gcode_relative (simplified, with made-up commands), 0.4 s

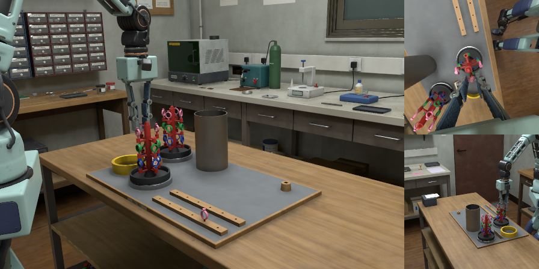R 357 302 180, -1 0 -100, -91 -42 1, 22. Base. Camera 215 -782 429, 27 93 -26, 96 -29 -3

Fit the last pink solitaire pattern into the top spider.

G91 G1 X0.0 Y0.0 Z0.0 A0.0 B0.0 C0.0 S35.0
